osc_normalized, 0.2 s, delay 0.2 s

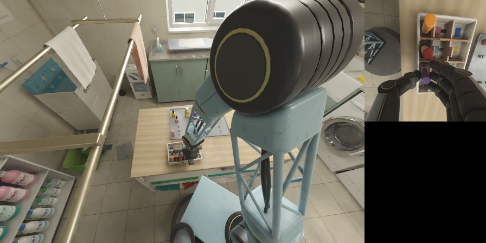R 291 360 81, 7 6 -100, 77 63 10, 17, tips 0 -21 176, 30 17 178, 0 19 179, -30 17 177. Base. Head 31 53. Camera 3 241 875, 51 31 -80, 51 -86 0

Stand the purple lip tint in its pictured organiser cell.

[0.002, 0.000, -0.001, 0.000, 0.000, 0.000, 0.76, 0.000, -0.015, 0.000, 0.000, 0.000, 0.000, 0.000, 0.028, 0.003, 0.000, 0.000, 0.000, 0.000, 0.000, 0.000, 0.000, 0.000]
